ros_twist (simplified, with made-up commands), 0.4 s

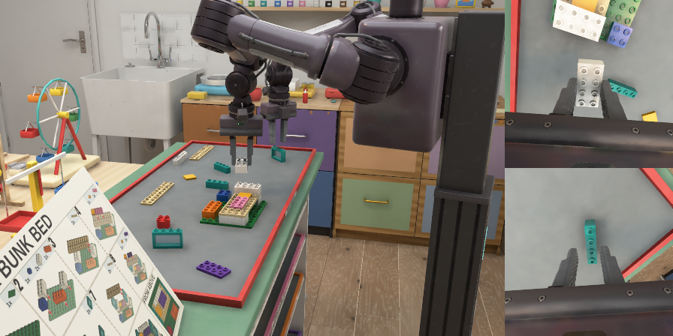R 484 -292 78, 1 0 -100, -54 -84 -1, 29. L 446 31 103, 0 0 -100, 91 42 0, 30. Base. Camera -184 1219 530, 43 -85 -32, -89 -45 0

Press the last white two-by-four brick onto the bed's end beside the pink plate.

right_twist: {linear: {x: 0.000, y: 0.000, z: 0.000}, angular: {x: 0.00, y: 0.00, z: 0.00}}
right_gripper: {position: 0.029}
left_twist: {linear: {x: -0.030, y: 0.073, z: 0.069}, angular: {x: -0.01, y: 0.00, z: -0.70}}
left_gripper: {position: 0.021}
cmd_vel: {linear: {x: 0.000, y: 0.000}, angular: {z: 0.000}}
